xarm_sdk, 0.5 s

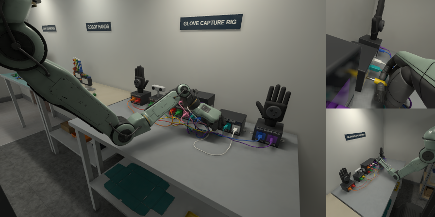R 698 -342 28, 33 -19 -92, -9 -98 17, 0, tips 22 41 129, 25 66 131, 8 55 75, -14 52 67. Base. Camera -70 -559 467, 74 53 -40, 59 -81 1
arm.set_servo_cartesian([697.9, -342.1, 28.2, 169.7, -20.0, -1.9])
arm.set_gripper_position(2)
arm.move_thumb(21.7, 41.1, 128.7)
arm.move_index(25.1, 66.4, 131.3)
arm.move_middle(8.2, 54.7, 75.4)
arm.move_ring(-13.6, 52.3, 67.1)
base.move(0.0, 0.0, 0.0)

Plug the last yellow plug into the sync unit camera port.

arm.set_servo_cartesian([704.8, -341.6, 28.3, 169.7, -20.1, -1.9])
arm.set_gripper_position(0)
arm.move_thumb(23.8, 54.6, 122.8)
arm.move_index(27.1, 53.9, 124.8)
arm.move_middle(8.2, 53.7, 75.4)
arm.move_ring(-13.6, 52.3, 67.2)
